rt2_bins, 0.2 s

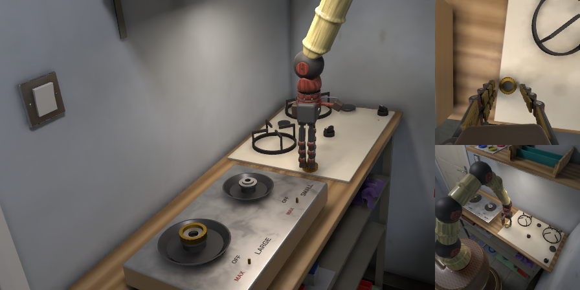R 550 -12 53, 0 0 -100, 18 -98 0, 60. Base. Camera 86 1131 699, 51 -74 -43, -84 -53 -10

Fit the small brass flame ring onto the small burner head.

0 128 127 117 126 128 126 139 128 128 128
